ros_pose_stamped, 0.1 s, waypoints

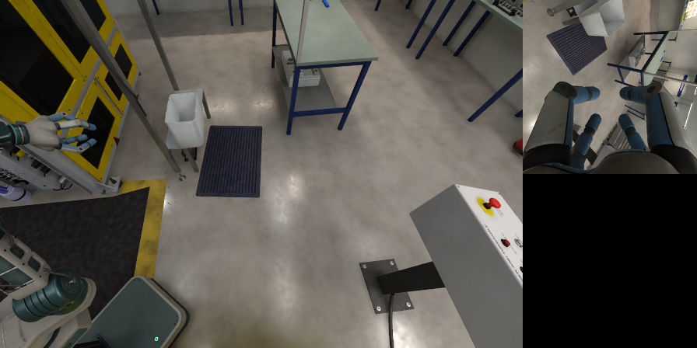R 645 232 403, 77 0 -64, 51 -62 60, 53, tips 0 -36 157, 36 0 158, 0 36 157, -36 0 158. Base. Camera 559 -597 985, 43 30 -85, 56 -83 -1
pose: {position: {x: 0.6454, y: 0.2317, z: 0.4029}, orientation: {x: 0.814, y: 0.398, z: 0.380, w: 0.185}}
gripper: {position: 0.0529}
thumb: {thumb_x: 0.0000, thumb_y: -0.0361, thumb_z: 0.1572}
index: {index_x: 0.0357, index_y: 0.0000, index_z: 0.1575}
middle: {middle_x: 0.0000, middle_y: 0.0359, middle_z: 0.1572}
ring: {ring_x: -0.0358, ring_y: 0.0000, ring_z: 0.1576}
base: {forward: 0.0000, left: 0.0000, turn_left: 0.000}

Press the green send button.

pose: {position: {x: 0.6460, y: 0.2322, z: 0.4024}, orientation: {x: 0.814, y: 0.399, z: 0.379, w: 0.186}}
index: {index_x: 0.0365, index_y: 0.0000, index_z: 0.1572}
middle: {middle_x: 0.0000, middle_y: 0.0366, middle_z: 0.1577}
base: {forward: 0.0226, left: 0.0000, turn_left: -0.010}
